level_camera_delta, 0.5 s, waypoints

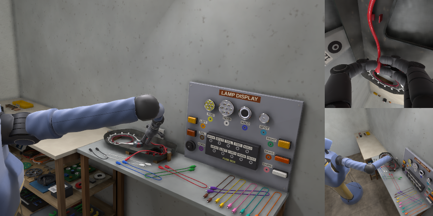R -64 764 1841, -24 78 58, -52 40 -75, 4, tips 0 -15 159, 15 11 161, -15 13 161. Base. Camera 832, 1 28 96, 100 -4 0

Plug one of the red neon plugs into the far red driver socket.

R500505499501504505496t500519488i500484490m500484491 B500500500
